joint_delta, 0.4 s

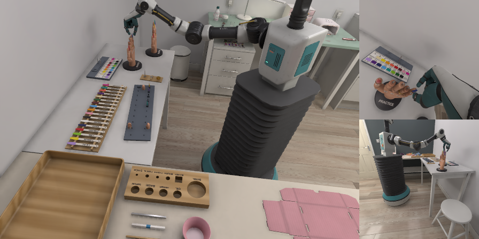R joints 64 53 55 22 -86 11, 496 -719 983, -3 2 -100, 70 -71 -3, 7, tips 15 32 124, 16 63 125, 6 44 68, -10 41 61, -22 40 56. Torso joints 247. Base. Camera 1004 558 1516, -44 -60 -66, -85 53 8

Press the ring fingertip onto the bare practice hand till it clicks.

R497502576541443474501t500498500i500501501m500499504r500500504l500500502 B500500500
